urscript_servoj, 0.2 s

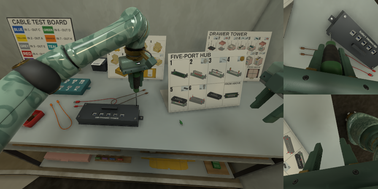R joints 114 72 -77 124 -125 140 92, 377 -322 233, 0 0 -100, -100 0 0, 38. L joints 100 12 -71 78 139 -140 -35, 536 45 192, 0 1 -100, -45 89 1, 29. Torso joints 276. Base. Camera 175 4 467, 74 4 -68, 5 -100 0
servoj([1.9883, 1.2525, -1.3493, 2.1626, -2.1817, 2.4399, 1.6078]) # right
rq_move(166) # right
servoj([1.7411, 0.2081, -1.2423, 1.3579, 2.4234, -2.4400, -0.6061]) # left
rq_move(188) # left
set_torso([0.276])
set_base([0.000, 0.000, 0.0000])

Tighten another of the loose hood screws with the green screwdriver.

servoj([1.9857, 1.2511, -1.3509, 2.1595, -2.1827, 2.4376, 1.6072]) # right
servoj([1.7130, 0.2077, -1.2168, 1.3665, 2.4038, -2.4585, -1.1097]) # left
rq_move(211) # left
set_base([0.000, 0.000, -0.0003])
